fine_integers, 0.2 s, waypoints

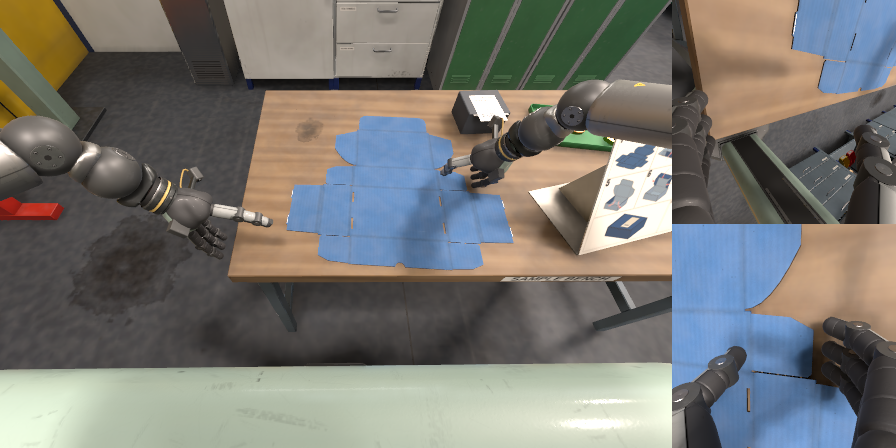R 634 -331 35, 35 23 -91, 2 -97 -24, 69, tips 0 -44 145, 23 43 146, 0 43 146, -23 43 146. L 426 193 92, 0 -61 -79, 1 -79 61, 126, tips 0 76 145, 23 -74 147, 0 -74 147, -23 -74 147. Base. Head -1 58. Camera 122 0 610, 53 -1 -85, -1 -100 0
63437,-33121,3526,-28547,333,-5230,6932,0,-4444,14512,2303,4258,14646,0,4258,14646,-2303,4313,14576,42585,19294,9220,24814,86,-37,12610,0,7574,14486,2303,-7409,14653,0,-7409,14653,-2303,-7409,14653,0,0,0,-99,10074

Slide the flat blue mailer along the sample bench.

63463,-30737,3391,-28426,348,-5230,7016,0,-4486,14512,2303,4289,14647,0,4290,14647,-2303,4392,14761,42596,19298,9242,24817,87,-39,12610,0,7574,14486,2303,-7410,14652,0,-7410,14652,-2303,-7410,14652,10,-4,0,-93,10074
